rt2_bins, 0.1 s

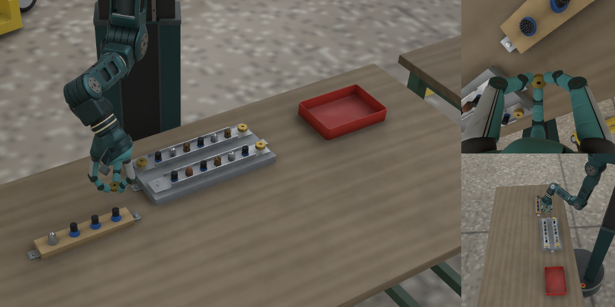R 427 -52 49, 0 1 -100, -60 -80 0, 18, tips 0 -17 152, 16 9 152, -15 9 152. Base. Camera 1784 60 1229, -77 9 -63, 8 100 4

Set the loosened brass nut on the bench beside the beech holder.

0 128 128 121 127 127 119 248 128 128 128 128 128 128 128 128 128 128 128 128
